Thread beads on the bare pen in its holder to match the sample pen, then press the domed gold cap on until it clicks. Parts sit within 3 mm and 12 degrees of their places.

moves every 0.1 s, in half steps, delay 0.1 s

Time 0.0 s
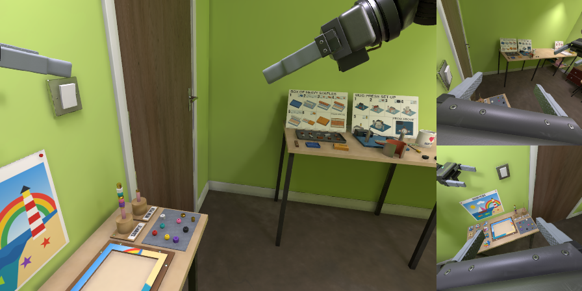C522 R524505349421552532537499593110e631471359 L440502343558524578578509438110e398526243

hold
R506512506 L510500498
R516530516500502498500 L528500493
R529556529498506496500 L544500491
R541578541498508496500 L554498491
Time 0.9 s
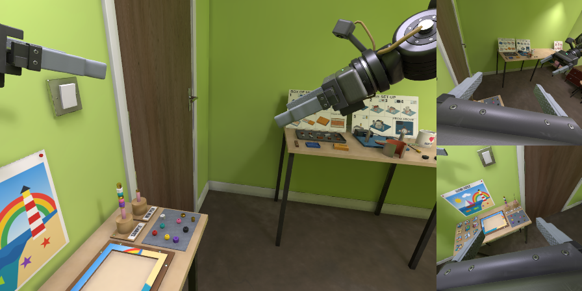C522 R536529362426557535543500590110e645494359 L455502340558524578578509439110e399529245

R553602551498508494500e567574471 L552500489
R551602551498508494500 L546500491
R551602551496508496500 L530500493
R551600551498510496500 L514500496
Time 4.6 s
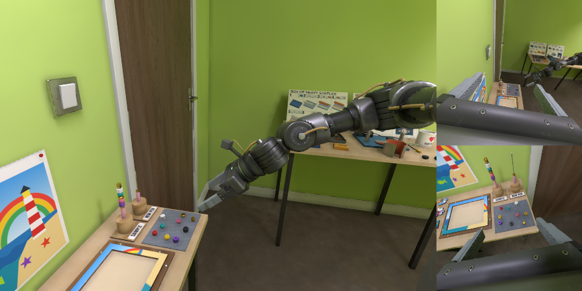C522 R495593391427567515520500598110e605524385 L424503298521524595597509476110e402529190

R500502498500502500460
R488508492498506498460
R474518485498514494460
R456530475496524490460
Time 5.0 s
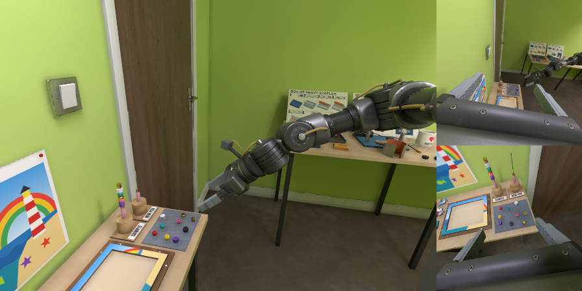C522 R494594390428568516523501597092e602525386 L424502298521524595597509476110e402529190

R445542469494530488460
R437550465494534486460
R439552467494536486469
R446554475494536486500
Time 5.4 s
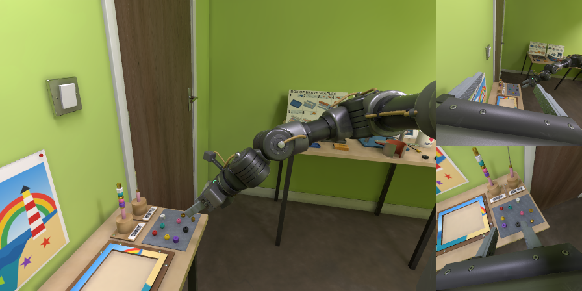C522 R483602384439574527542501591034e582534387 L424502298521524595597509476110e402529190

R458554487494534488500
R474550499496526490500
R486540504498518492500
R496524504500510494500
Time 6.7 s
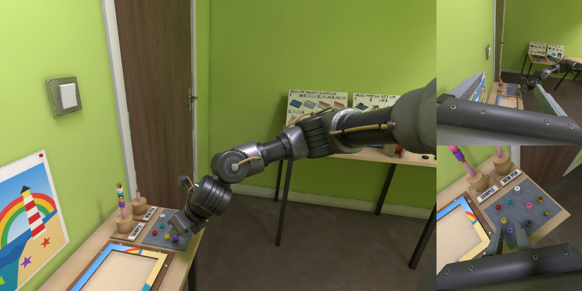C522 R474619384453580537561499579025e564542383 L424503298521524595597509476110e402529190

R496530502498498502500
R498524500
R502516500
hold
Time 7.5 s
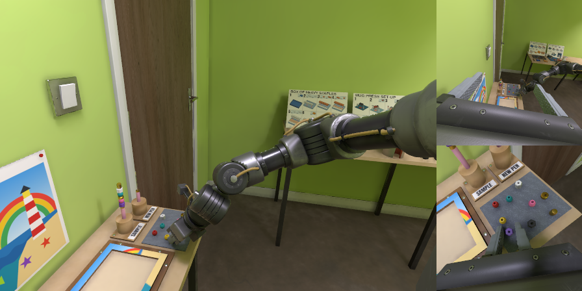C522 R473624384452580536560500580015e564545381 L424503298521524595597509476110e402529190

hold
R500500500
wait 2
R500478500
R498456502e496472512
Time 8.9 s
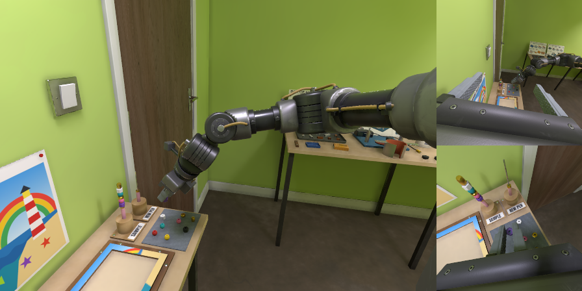C522 R460596402445580523538500592015e559525387 L424502298521524595597509476110e402529190

R453432563500472500500
R455442557500476500500
R459462539500484500500
R463476527
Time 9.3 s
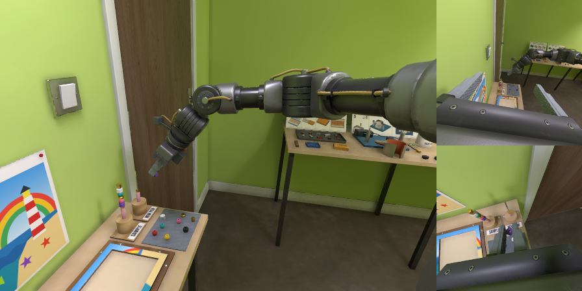C522 R451583414442580512522501598015e548517386 L424503298521524595597509476110e402529190

R478490512
R492496504
hold
hold
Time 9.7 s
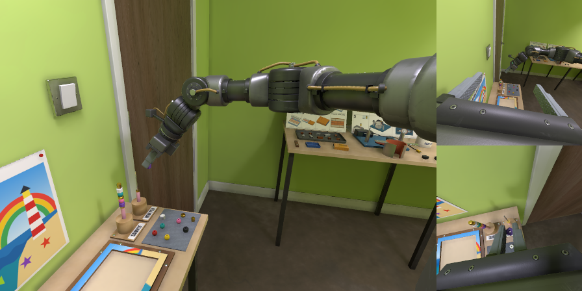C522 R447581416442581512520500598015e544516385 L424503298521524595597509476110e402529190

hold
hold
hold
hold
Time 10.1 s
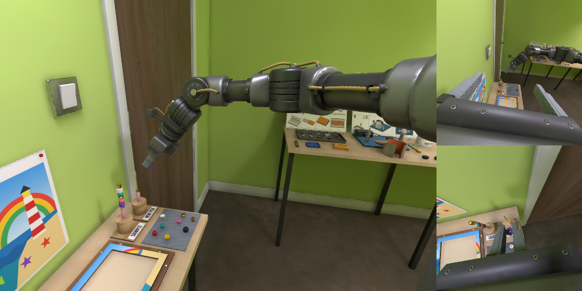C522 R447581416442580512520500598015e544516385 L424503298521524595597509476110e402529190

hold
R486502500
R472502501
R458504499
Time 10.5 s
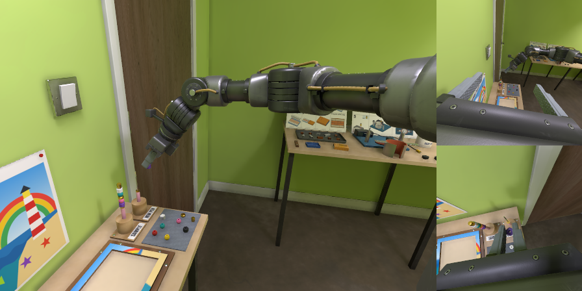C522 R445582417442580511520500598015e541516384 L424502298521524595597509476110e402529190

R454504497
R458504497
R468502499
R482504500
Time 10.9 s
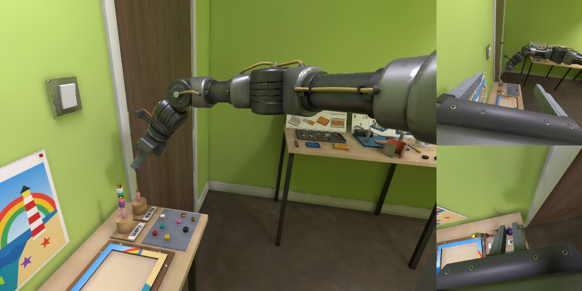C522 R437583416442581512520500598015e531516379 L424503298521524595597509476110e402529190

R494506500
R500510500
R500510500
R500510500
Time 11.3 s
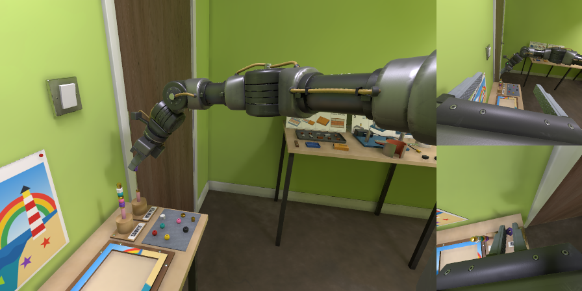C522 R436584416442580512520500598015e529517377 L424502298521524595597509476110e402529190

R500508500
hold
hold
hold
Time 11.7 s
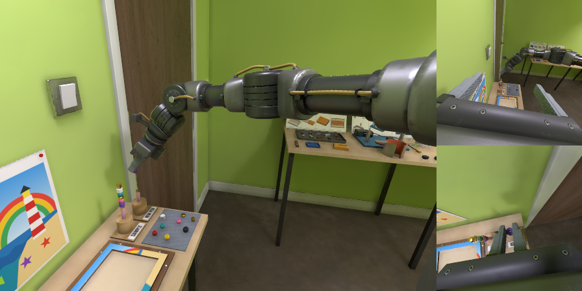C522 R436585416442580512520500598015e529517377 L424503298521524595597509476110e402529190

R500516500
R500534500
R500552498
R500558500
R500556500502500502500
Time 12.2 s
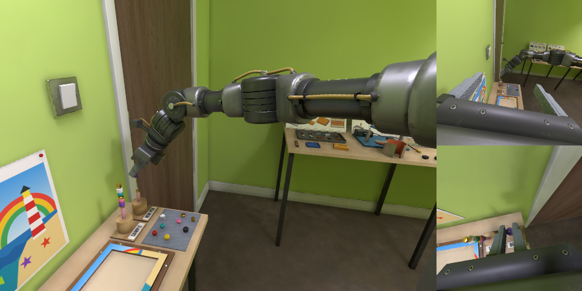C522 R436592416442580512520500598015e527522375 L424503298521524595597509476110e402529190

R502550500
R502536500
R500524500500500500510
hold
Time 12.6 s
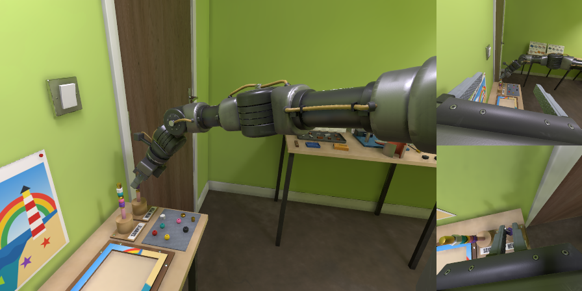C522 R436601416441580512520500598015e525527372 L424502298521524595597509476110e402529190

R500504500
hold
R504500500
R518496498
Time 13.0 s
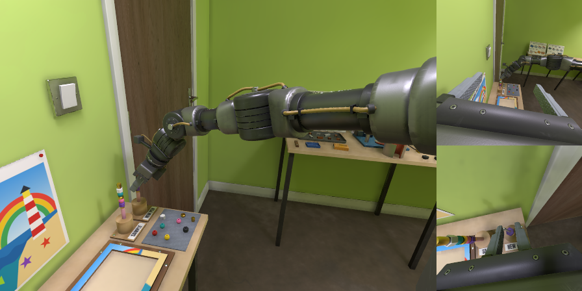C522 R436602416441580512520500598025e525527372 L424503298521524595597509476110e402529190

R538496491
R562500485
R578508476500500502500
R589518470
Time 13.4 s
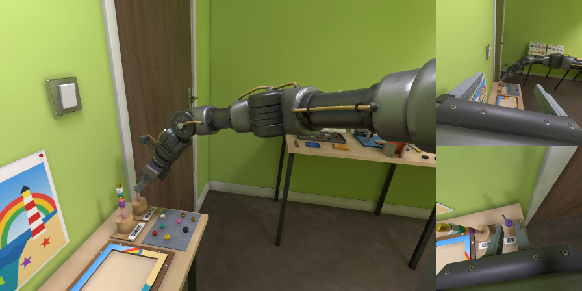C522 R444602414441580513520499598025e542528381 L424503298521524595597509476110e402529190

R591528464498500504500
R591532462
R589534462500500504500
R579536466
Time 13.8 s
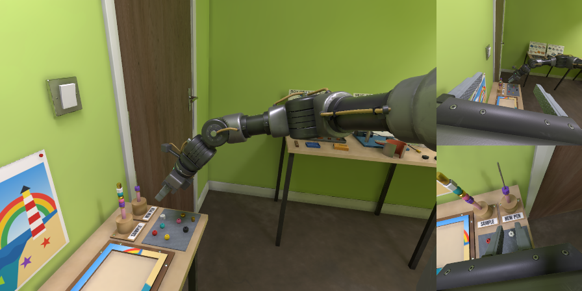C522 R462608407440579513521500598025e564533386 L424502298521524595597509476110e402529190

R565540473
R540540483500498502500
R520538492
R506524498500500502500
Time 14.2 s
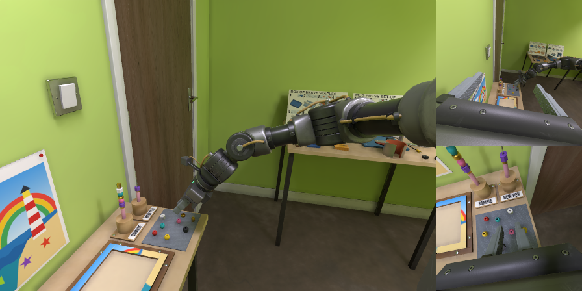C522 R473615403439578513520500598025e573537386 L424502298521524595597509476110e402529190

hold
hold
hold
hold
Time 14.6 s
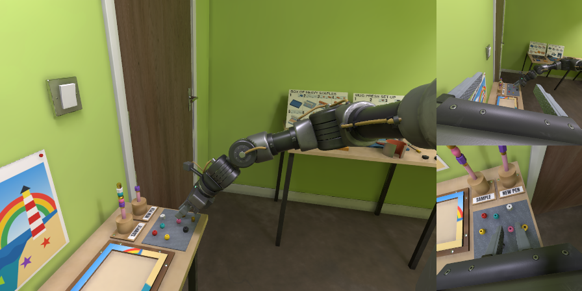C522 R474617403438577513520500598025e574537386 L424502298521524595597509476110e402529190

hold
R492512502
R486524502
R486530502
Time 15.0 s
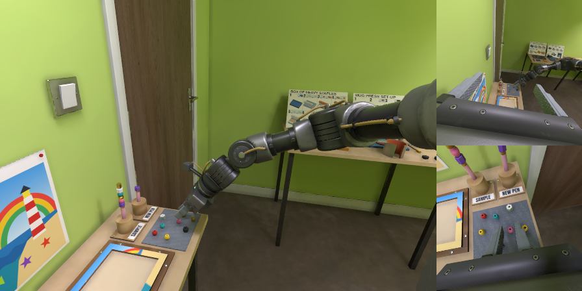C522 R473619403438578513520500598025e572539385 L424502298521524595597509476110e402529190

R490524502
R498522500
R500520498
R500514498
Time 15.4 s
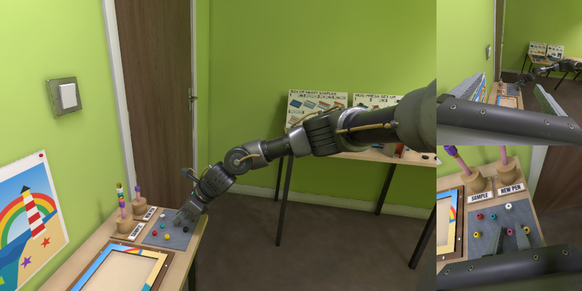C522 R472624403438578513520500598025e570541384 L424502298521524595597509476110e402529190

hold
hold
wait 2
R502498500500500500476
hold
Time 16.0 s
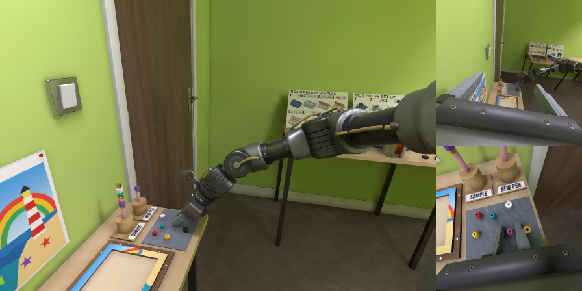C522 R471625403438578513520500598025e569542383 L424502298521524595597509476110e402529190

hold
hold
hold
hold
R500488500
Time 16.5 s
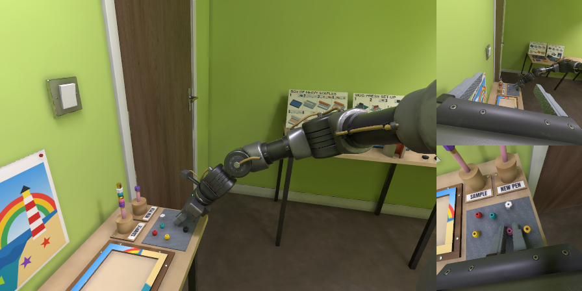C522 R472625403438578513520500598014e569542384 L424503298521524595597509476110e402529190

R500468500
R492444504
R478424508
R460414517
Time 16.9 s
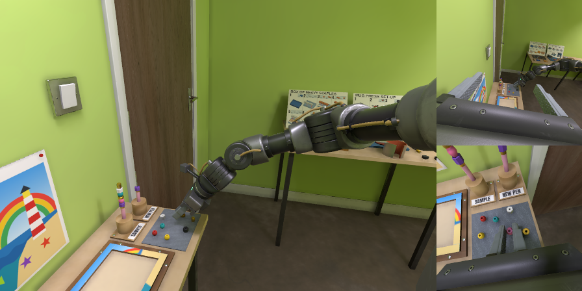C522 R470615404438577513520500598014e570537385 L424502298521524595597509476110e402529190

R442410525
R431414527
R427414527
R427414529
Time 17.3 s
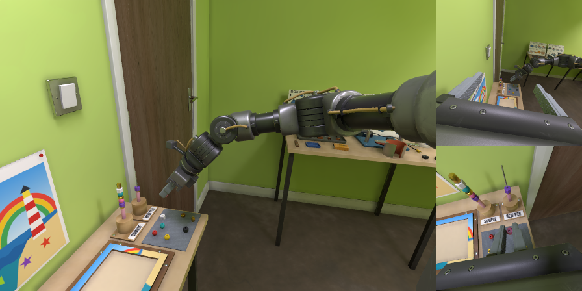C522 R458598409438577513520500598014e559528387 L424503298521524595597509476110e402529190

R429414529
R432428525
R432446523
R438472519
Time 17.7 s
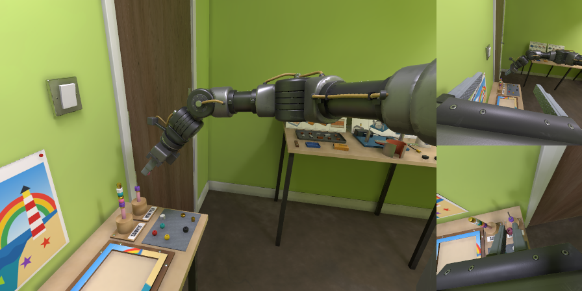C522 R444584414438578513520500598014e544520384 L424502298521524595597509476110e402529190

R446492515
R464504509
R482508504500500500500
R496510502
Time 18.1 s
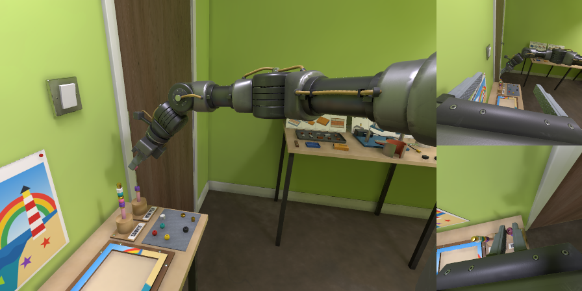C522 R436583416438578513520500598014e533519379 L424503298521524595597509476110e402529190

R502510502
R500510500
R500510500
R500508498
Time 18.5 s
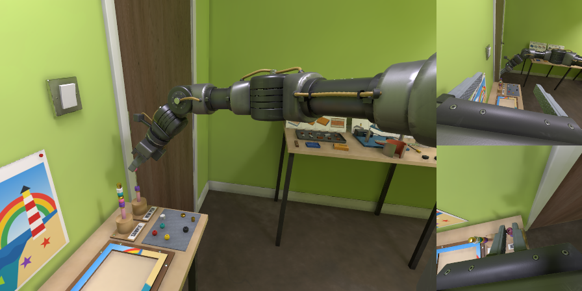C522 R436585416438578513520500598014e533520379 L424502298521524595597509476110e402529190

hold
hold
hold
R500520500
R500542500
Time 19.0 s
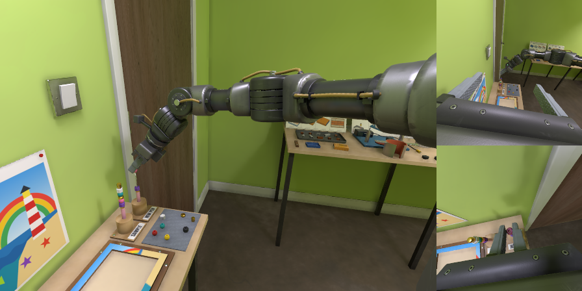C522 R436587416438578513520500598014e532520379 L424502298521524595597509476110e402529190

R500558498
R500558502
R502548500
R500530500500500500512
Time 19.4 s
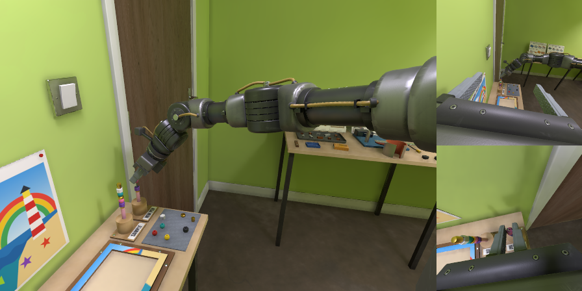C522 R436598416438578512520500598014e530526375 L424503298521524595597509476110e402529190

R502514500
hold
hold
R502498500
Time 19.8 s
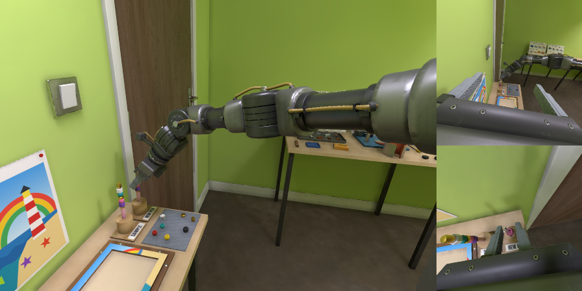C522 R436600416438578512520500598026e529527375 L424502298521524595597509476110e402529190

R518496498
R538496493
R564502491
R582512486
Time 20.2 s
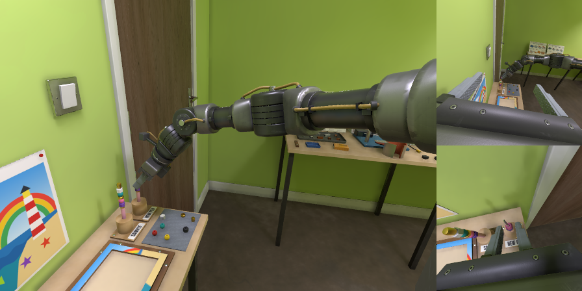C522 R442599415439578513520500598026e539528380 L424503298521524595597509476110e402529190

R596526486500500502500
R600534486
R600540488
R598542488
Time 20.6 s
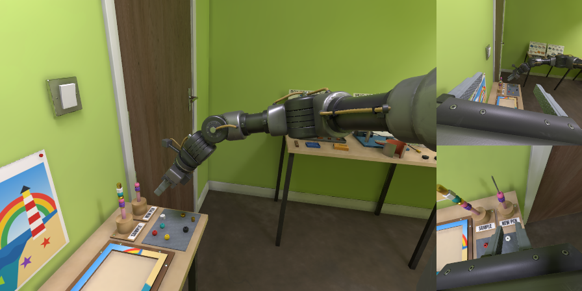C522 R461605413438577513520500598026e561532386 L424502298521524595597509476110e402529190

R586544490
R572544491
R544542495
R522540498
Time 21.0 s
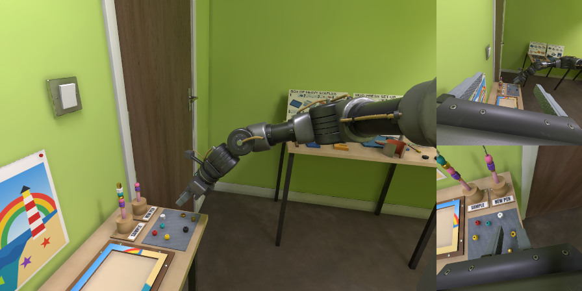C522 R476614411438577513520500598026e574536386 L424502298521524595597509476110e402529190

R504526498500500502500
hold
hold
hold
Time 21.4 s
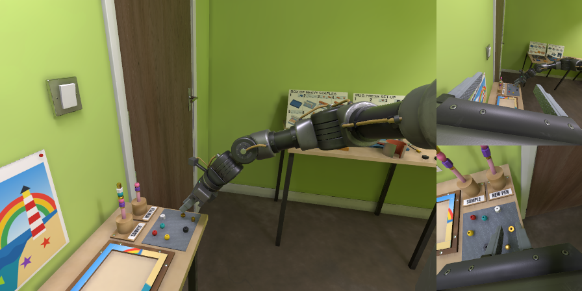C522 R476617411437577513520500598026e575538386 L424503298521524595597509476110e402529190

hold
hold
R492512502
R484522504
R484530504
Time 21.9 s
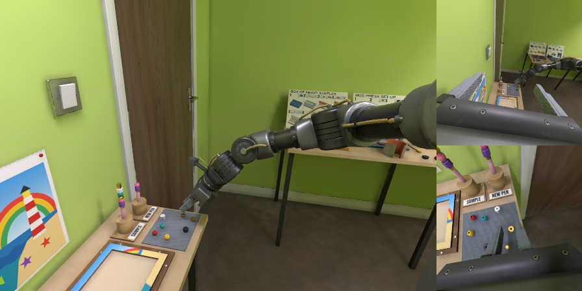C522 R475618411437577513520500598026e572539385 L424502298521524595597509476110e402529190

R492526504
R498524500
R500520500
R500512500
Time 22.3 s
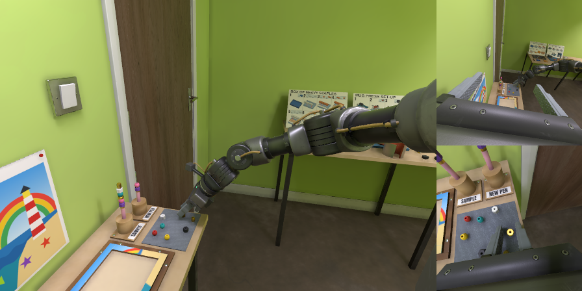C522 R474624412437577513520500598026e570542384 L424503298521524595597509476110e402529190

hold
hold
R500500500500500500474
hold
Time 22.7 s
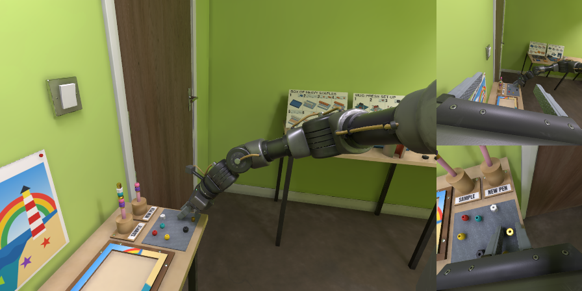C522 R474625412437577513520500598026e569542383 L424503298521524595597509476110e402529190

hold
hold
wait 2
R500478500
R498454500e508468514
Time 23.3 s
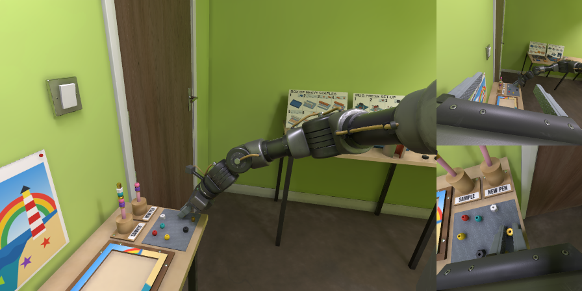C522 R474625412437577513520500598015e570541384 L424503298521524595597509476110e402529190

R484428502
R468418501
R446410505
R432414507500500498500
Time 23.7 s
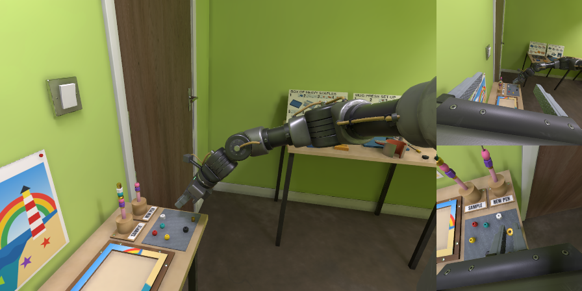C522 R470611412437577513520500598015e568533387 L424502298521524595597509476110e402529190

R422414508
R422416506
R422412508
R424418507
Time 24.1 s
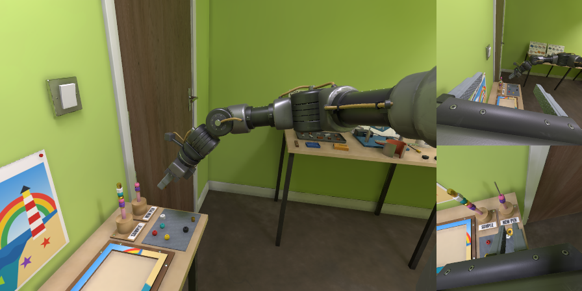C522 R455594413438577513520500598015e554524386 L424503298521524595597509476110e402529190

R428436507
R432460509
R440484509
R454500509
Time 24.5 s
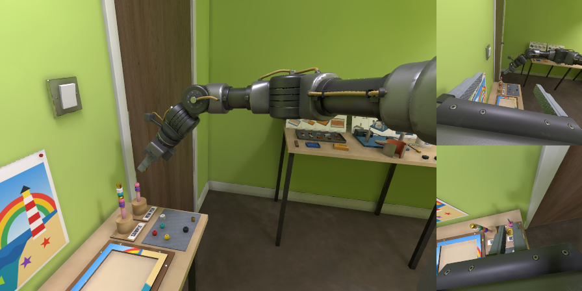C522 R441583415438577513520500598015e539518382 L424502298521524595597509476110e402529190

R474508507
R490508504
R500510500
R502510500
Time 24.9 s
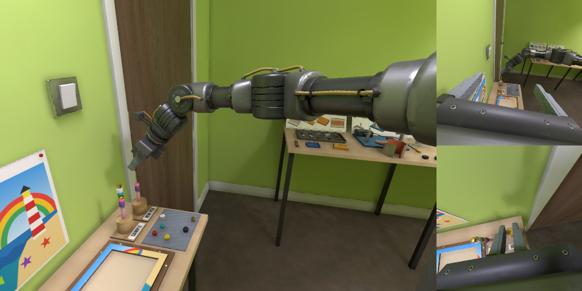C522 R436584416438577513520500598015e534519379 L424503298521524595597509476110e402529190

R502510500
R500508500
R500506500
R500502500
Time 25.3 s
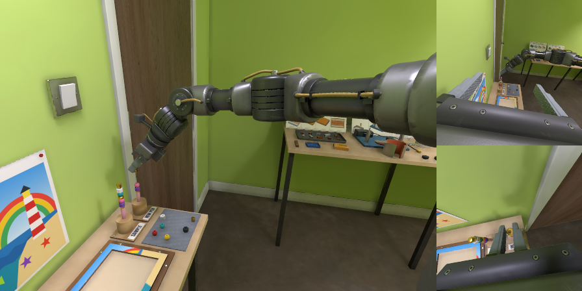C522 R436586416438577513520500598015e534520379 L424503298521524595597509476110e402529190

hold
hold
R500516500
R500532500
R500544498
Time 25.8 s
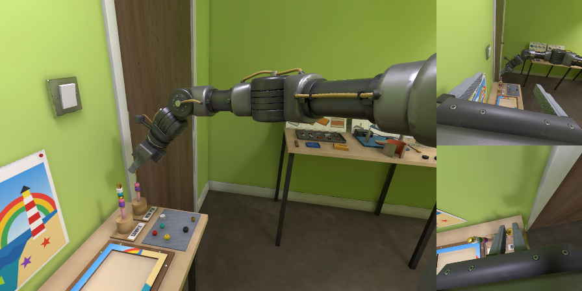C522 R436588416438577513520500598015e533522379 L424502298521524595597509476110e402529190

R500540500
R502532500
R502522500502500500510
R500510500500500500509
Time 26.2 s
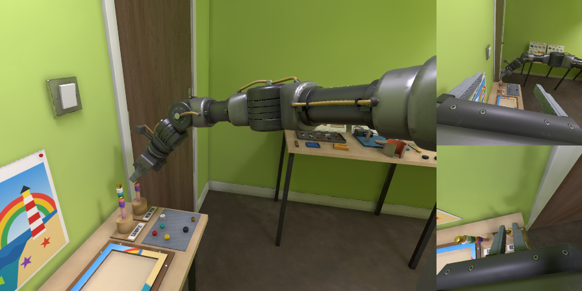C522 R436595416438577513520500598015e532525377 L424503298521524595597509476110e402529190

R500504500500500500500
hold
R504500498
R522496494
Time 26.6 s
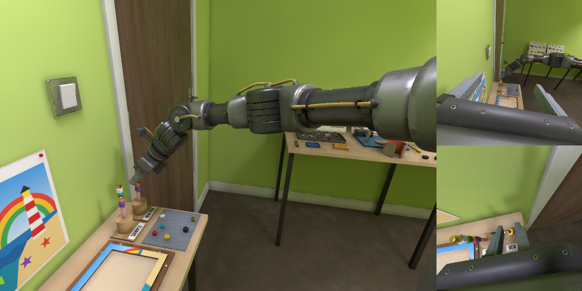C522 R436596416438577513520500598024e532526377 L424503298521524595597509476110e402529190

R544496487
R563512473
R575532455
R575550441
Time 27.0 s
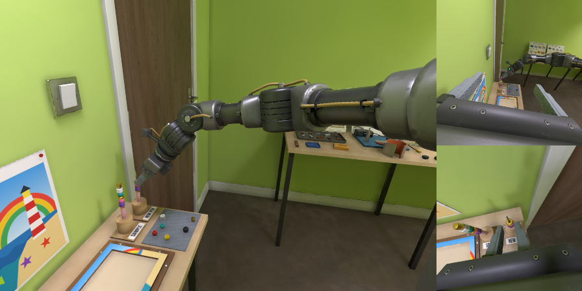C522 R445597412438577513520499598024e547528383 L424503298521524595597509476110e402529190

R571560435
R563566437
R555564447
R535558465
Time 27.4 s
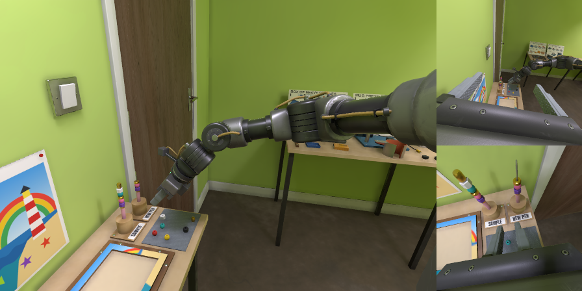C522 R459609400438577513520499598024e562536385 L424503298521524595597509476110e402529190

R518550482
R504530494
hold
hold
